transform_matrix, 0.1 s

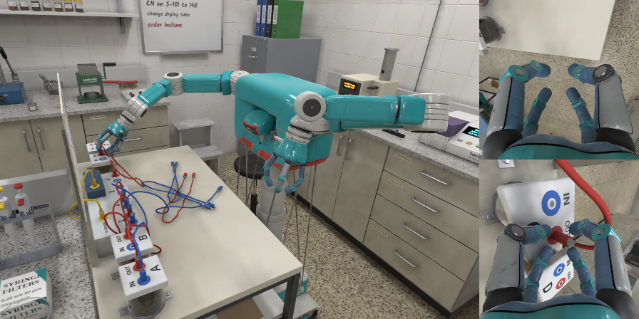R 672 -258 121, 68 2 -73, 48 -76 43, 34, tips 0 -22 122, 25 0 123, 0 25 123, -20 0 122. L 325 441 244, 31 1 -95, -67 -70 -22, 34, tips 0 24 123, 23 0 123, 0 -24 123, -23 0 123. Base. Camera 760 979 649, -45 -78 -44, -87 49 4
right matrix: 0.548 0.483 0.683 0.672 0.650 -0.760 0.017 -0.258 0.528 0.435 -0.730 0.121; gripper: 0.034; thumb: 0.000 -0.022 0.122; index: 0.025 0.000 0.123; middle: 0.000 0.025 0.123; ring: -0.020 0.000 0.122
left matrix: 0.672 -0.675 0.305 0.325 -0.710 -0.704 0.009 0.441 0.209 -0.223 -0.952 0.244; gripper: 0.034; thumb: 0.000 0.024 0.123; index: 0.023 0.000 0.123; middle: 0.000 -0.024 0.123; ring: -0.023 0.000 0.123
base: 0.000 0.000 0.000

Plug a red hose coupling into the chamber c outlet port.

right matrix: 0.549 0.485 0.681 0.669 0.650 -0.760 0.017 -0.258 0.526 0.433 -0.732 0.123; gripper: 0.036; thumb: 0.000 -0.025 0.123; index: 0.027 0.000 0.123; middle: 0.000 0.024 0.124; ring: -0.028 0.000 0.124
left matrix: 0.672 -0.675 0.305 0.325 -0.710 -0.704 0.008 0.441 0.210 -0.222 -0.952 0.244; ring: -0.024 0.000 0.123
